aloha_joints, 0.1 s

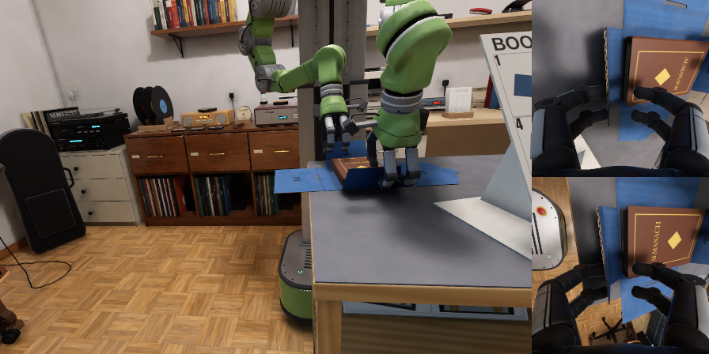R joints -43 -49 73 78 18 -100 64, 383 12 34, 38 7 -92, 91 14 39, 31, tips 18 -24 131, 18 23 131, -18 23 131, -18 -24 131. L joints -9 35 35 18 56 -137 71, 555 108 34, -36 -1 -93, -92 -17 35, 31, tips 18 24 130, 18 -24 131, -18 -24 131, -18 23 130. Torso joints 699. Base. Camera 1113 0 229, -92 -23 -33, -22 97 -7
[-0.153, 0.605, 0.607, 0.310, 0.977, -2.396, 1.243, 0.25, 0.018, 0.024, 0.130, 0.018, -0.024, 0.131, -0.018, -0.024, 0.131, -0.018, 0.023, 0.130, -0.755, -0.858, 1.281, 1.362, 0.319, -1.742, 1.123, 0.25, 0.018, -0.024, 0.131, 0.018, 0.023, 0.131, -0.018, 0.023, 0.131, -0.018, -0.024, 0.131, 0.699, 0.000, 0.000, 0.000]

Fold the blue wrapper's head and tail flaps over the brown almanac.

[-0.150, 0.487, 0.746, 0.339, 1.075, -2.492, 1.315, 0.24, 0.018, 0.024, 0.131, 0.018, -0.024, 0.131, -0.018, -0.023, 0.130, -0.018, 0.023, 0.130, -0.746, -0.840, 1.277, 1.370, 0.293, -1.719, 1.102, 0.24, 0.018, -0.023, 0.131, 0.018, 0.023, 0.131, -0.018, 0.023, 0.131, -0.018, -0.023, 0.131, 0.700, 0.000, 0.000, 0.000]
